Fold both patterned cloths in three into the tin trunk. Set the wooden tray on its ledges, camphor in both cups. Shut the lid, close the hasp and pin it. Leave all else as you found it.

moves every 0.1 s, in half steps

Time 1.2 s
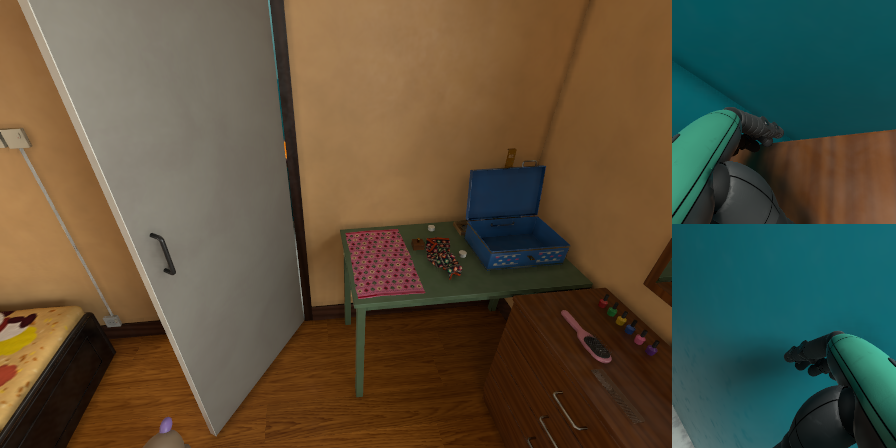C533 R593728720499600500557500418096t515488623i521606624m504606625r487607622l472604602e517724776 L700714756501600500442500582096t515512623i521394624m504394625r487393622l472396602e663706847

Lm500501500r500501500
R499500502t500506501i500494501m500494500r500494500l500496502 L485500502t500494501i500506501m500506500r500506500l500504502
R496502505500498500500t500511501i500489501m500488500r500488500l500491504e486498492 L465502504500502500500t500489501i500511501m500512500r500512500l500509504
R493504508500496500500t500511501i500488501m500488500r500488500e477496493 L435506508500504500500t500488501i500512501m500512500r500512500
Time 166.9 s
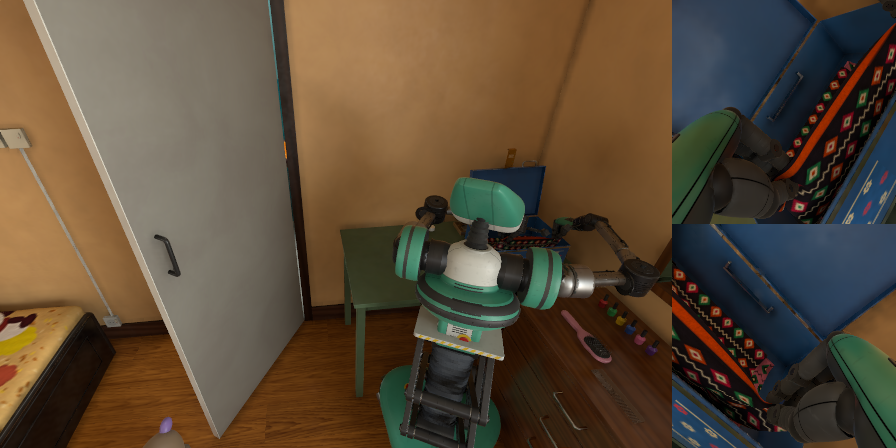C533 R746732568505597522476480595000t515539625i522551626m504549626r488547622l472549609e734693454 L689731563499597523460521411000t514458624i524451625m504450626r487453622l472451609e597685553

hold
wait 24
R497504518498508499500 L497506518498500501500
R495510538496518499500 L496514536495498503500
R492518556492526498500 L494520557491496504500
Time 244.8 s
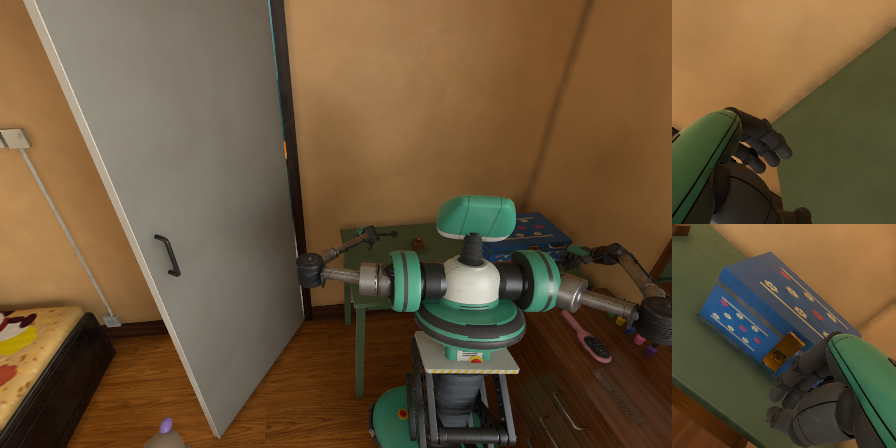C533 R721726509495597522477477595003t515538625i521556625m504556625r488556621l472559609e704678398 L531738568498596528506528404048t515485624i521422626m504422625r488421622l473419609e473693470

hold
hold
hold
hold
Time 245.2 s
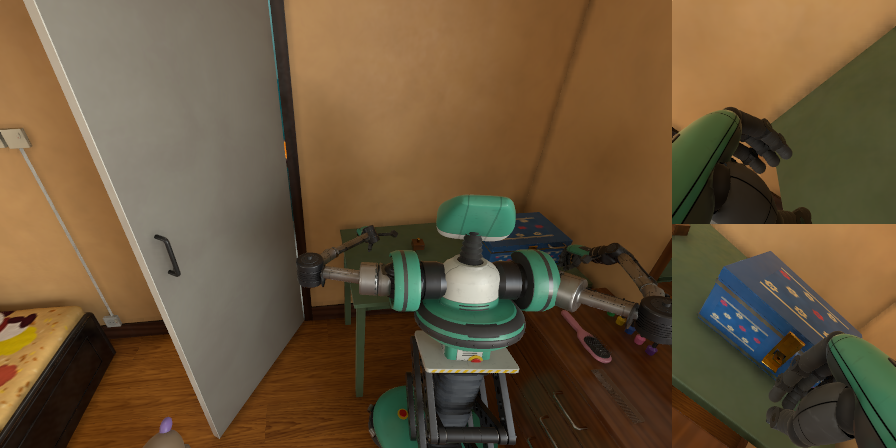C533 R721726509495597522477477595003t515538625i521556625m504556625r488556621l472559609e704678398 L531738568498596528506528404048t515485624i521422626m504422625r488421622l473419609e473693470

Rt500495501i500506502m500498498
Rt499481503i499522504m501489487r501492494l501497498
Rt499465501i497537501m502484468r502481475l506484487
Rt500460498i496538497m502490458r502483458l508480470
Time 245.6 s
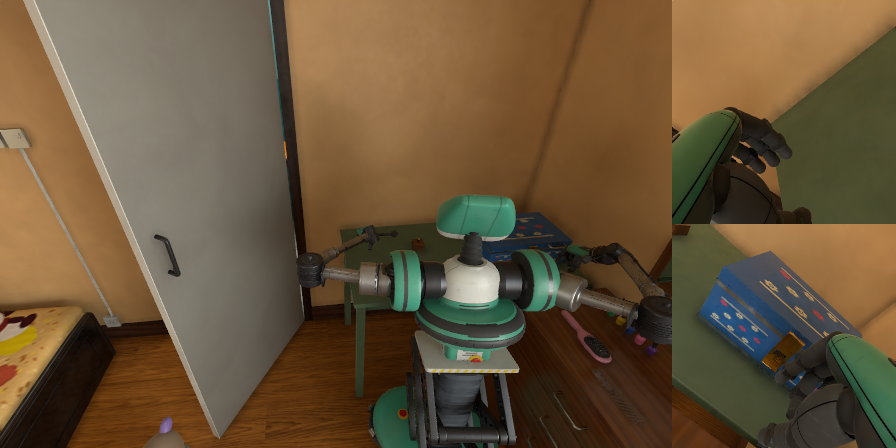C533 R721726509495597522477477595037t514512627i519586628m505541600r490540603l477546600e704678398 L531738568498596528506528404048t515485624i521422626m504422625r488421622l473419609e473693470

Rt501469496i495527495m501499468r501495461l505487460
Rt501483496r500503477l501498467
Rr500502492l500502482
Rm500501497l500501494
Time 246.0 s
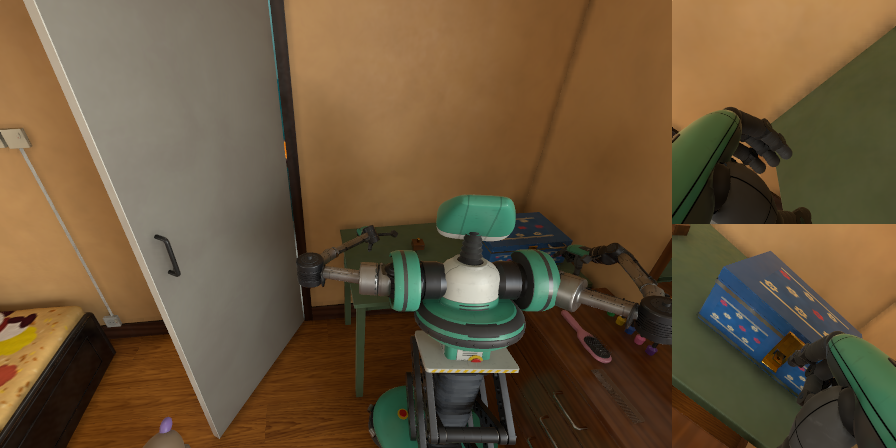C533 R721726509495597522477477595070t515488623i515604624m506542576r490539570l479540561e704678398 L531738568498596528506528404048t515485624i521422626m504422625r488421622l473419609e473693470

Rm500501498r500500498l500500498
Rr500500498
Rr500500498
Rr500500498
Re501510498
Rr500501499e503534497
